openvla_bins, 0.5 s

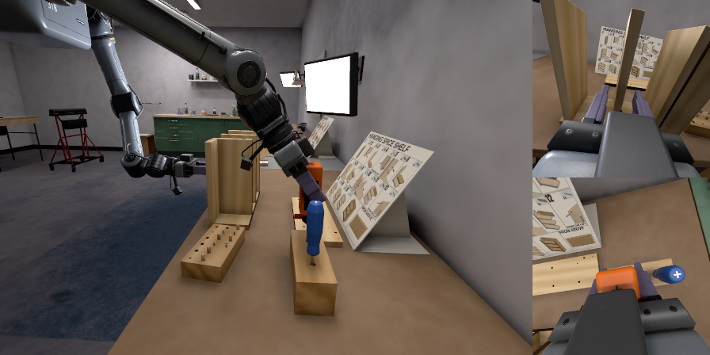R 103 33 545, 56 80 21, -5 28 -96, 46. L -184 -32 915, 100 4 -7, -8 28 -96, 45. Base. Camera 1227, 2 -96 -28

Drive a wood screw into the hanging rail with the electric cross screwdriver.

105 81 124 128 128 128 98 128 128 128 128 128 128 121 128 128 128
